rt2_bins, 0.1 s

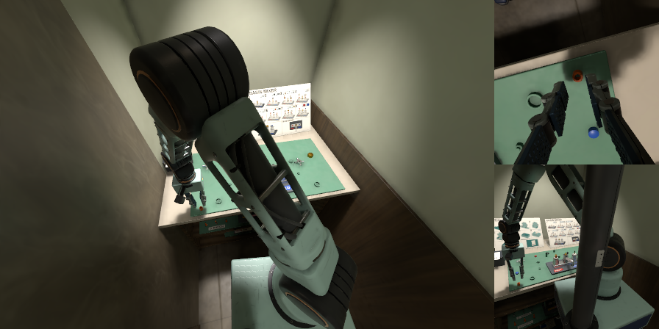R 354 310 77, 0 -1 -100, -12 99 -1, 27. Base. Camera -2 129 712, 66 -5 -75, -7 -100 0

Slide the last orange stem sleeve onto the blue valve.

0 128 128 128 128 128 128 205 128 128 128
